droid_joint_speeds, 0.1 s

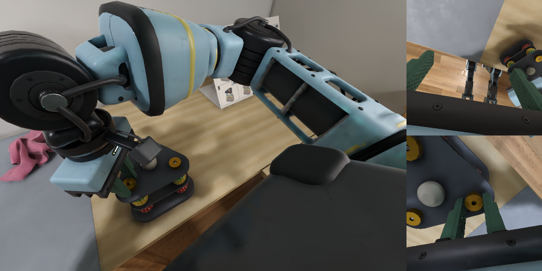R joints 130 17 -81 112 -79 98 -133, 398 -14 150, -1 0 -100, -76 65 0, 25. L joints 161 28 -91 73 -61 115 -129, 515 185 387, 0 0 -100, 0 -100 0, 110. Torso joints 313. Base. Head -38 48. Camera 205 -49 431, 53 -41 -75, -61 -79 0

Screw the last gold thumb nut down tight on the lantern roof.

[0.09, 0.02, -0.09, 0.00, 0.05, -0.10, 2.17, 1.00, 0.00, 0.01, 0.00, 0.01, 0.00, 0.00, 0.00, 0.00, 0.000, 0.000, 0.000, 0.00, 0.00, 0.00]
